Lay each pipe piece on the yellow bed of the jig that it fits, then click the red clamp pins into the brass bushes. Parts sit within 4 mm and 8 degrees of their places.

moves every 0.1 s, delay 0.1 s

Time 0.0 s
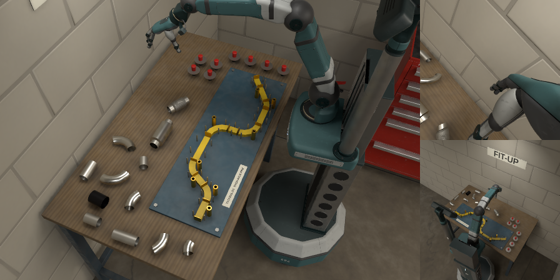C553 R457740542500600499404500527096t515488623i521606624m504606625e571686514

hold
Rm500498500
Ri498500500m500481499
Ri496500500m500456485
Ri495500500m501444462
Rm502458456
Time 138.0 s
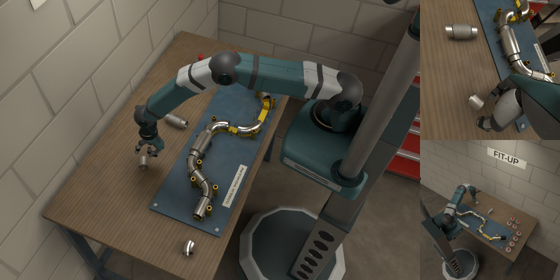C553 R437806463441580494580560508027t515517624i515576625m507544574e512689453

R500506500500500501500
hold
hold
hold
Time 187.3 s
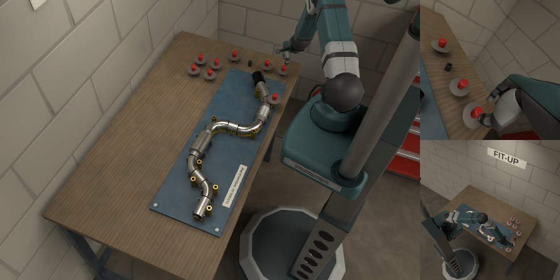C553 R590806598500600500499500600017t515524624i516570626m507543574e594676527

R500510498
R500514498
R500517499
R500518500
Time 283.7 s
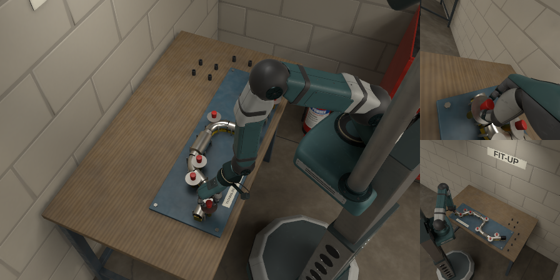C553 R500804409501600500401501483007t515532624i515562625m507545563e536664419

R499512501
R499513500
R500515500
R499515501
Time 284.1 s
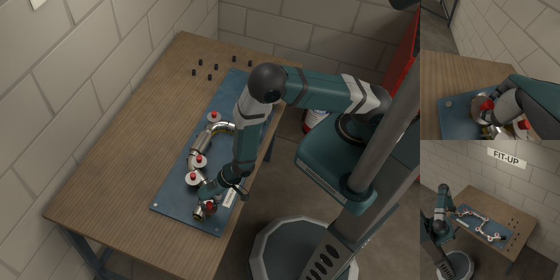C553 R500808409500600500401500483007t514531624i516561624m507545563e535668419

R499511501
hold
hold
R500508500
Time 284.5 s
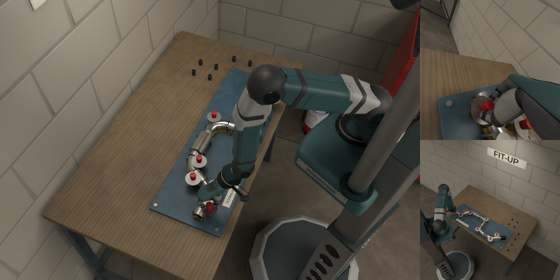C553 R500808409500600500401500483008t514531624i516561624m507545563e535668419

R500504500
R500501501
R500498501
R500497501
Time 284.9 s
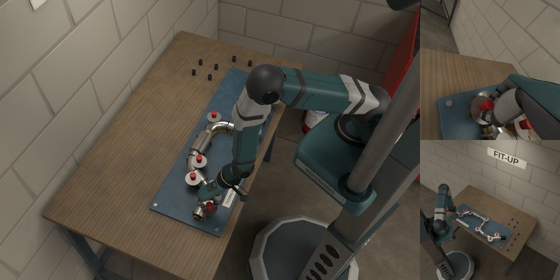C553 R500808409501600500401501483007t514531624i515561624m507545563e535667419

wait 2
R499499500t501508498i501493498
Rt499500500i500499500
Rt500498500i500502500
Rt500497500i500504500
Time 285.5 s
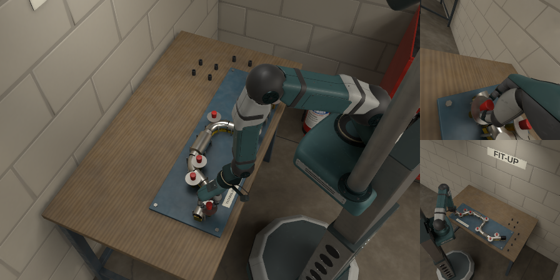C553 R500808409500600500401500483010t514529624i515563625m507545563e535667419

Ri500503500
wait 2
R501499500t500495500i500505500m500499502
R502496500t501483500i500518500m500499505
R504489501t501483500m499498507
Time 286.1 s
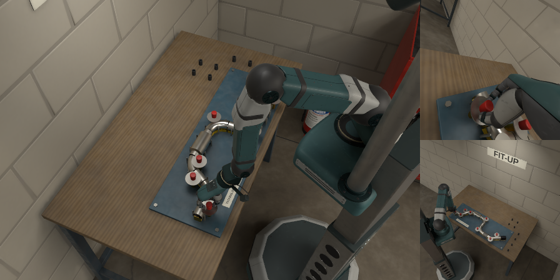C553 R500807409500600500401500483017t514525624i515568625m507544564e535666419

R507481502i500513500m499499507
R509470502m499500506
R511463502
R513459502
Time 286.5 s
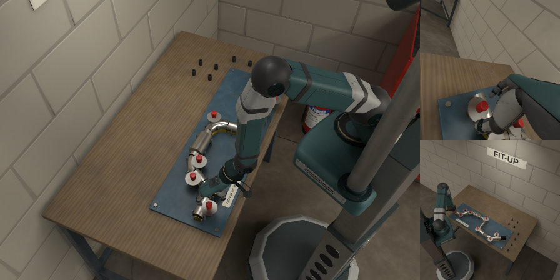C553 R502800410500600500401500483038t515510624i515584625m506543572e539659420

R513459503m500500501
R511462503
R510468502
R508476501
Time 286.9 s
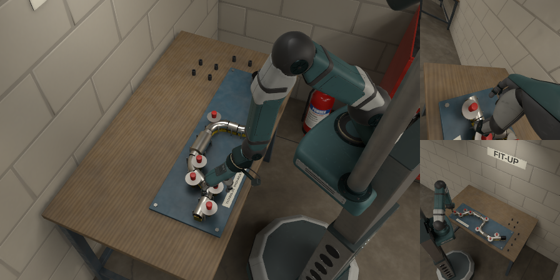C553 R508781411500600500401500483040t515509624i515584625m506543574e552641422

R505484501
R503491501
R501495501
R500498500
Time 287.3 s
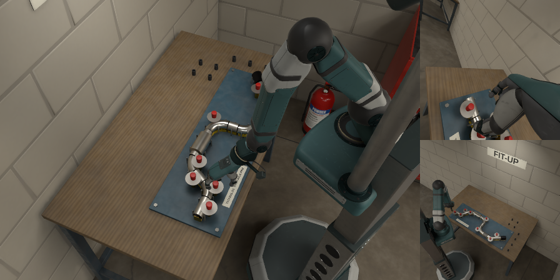C553 R510775411500600501401500483040t515509624i515584625m506543574e557637423

hold
hold
hold
hold
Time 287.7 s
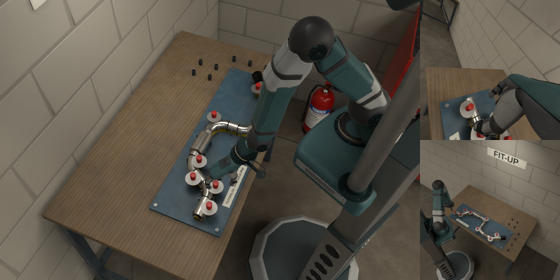C553 R510775411500600501401500483040t515509624i515584625m506543574e557636423

hold
hold
hold
hold
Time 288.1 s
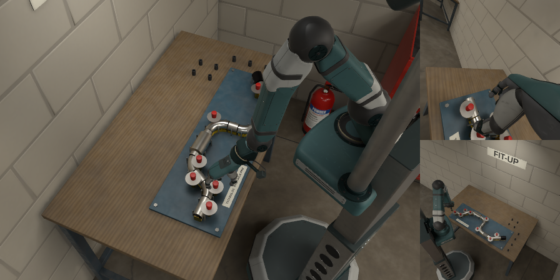C553 R510775411500600501401500483040t515509624i515584625m506543574e557637423

done
